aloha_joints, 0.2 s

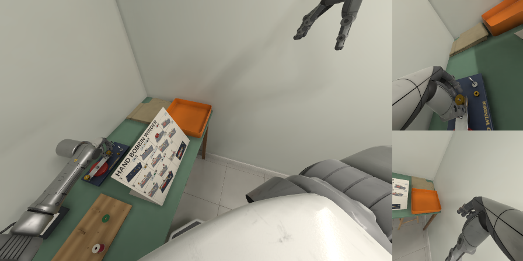R joints -28 91 75 113 101 -98 20, 384 -584 615, 0 0 -100, 100 0 0, 104, tips 9 -10 133, 25 112 135, 7 113 135, -11 113 131. L joints 33 34 -37 82 35 -54 18, 730 249 61, 1 0 -100, -94 33 0, 29, tips 15 -28 134, 26 -73 135, 6 -73 135, -11 -44 66. Torso joints 841. Base. Camera 124 -37 737, 59 -29 -76, -45 -90 0
[0.575, 0.586, -0.644, 1.423, 0.612, -0.949, 0.316, 0.28, 0.015, -0.028, 0.134, 0.026, -0.073, 0.135, 0.006, -0.073, 0.135, -0.011, -0.044, 0.066, -0.482, 1.592, 1.309, 1.965, 1.760, -1.712, 0.349, 1.00, 0.009, -0.010, 0.133, 0.025, 0.112, 0.135, 0.007, 0.113, 0.135, -0.011, 0.113, 0.131, 0.841, 0.000, 0.000, 0.000]

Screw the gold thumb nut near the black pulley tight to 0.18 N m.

[0.576, 0.588, -0.645, 1.423, 0.617, -0.949, 0.310, 0.28, 0.015, -0.027, 0.134, 0.026, -0.073, 0.135, 0.006, -0.073, 0.135, -0.011, -0.044, 0.070, -0.482, 1.592, 1.310, 1.965, 1.760, -1.712, 0.349, 1.00, 0.009, -0.010, 0.133, 0.025, 0.112, 0.135, 0.007, 0.113, 0.135, -0.011, 0.113, 0.131, 0.841, 0.000, 0.000, 0.000]
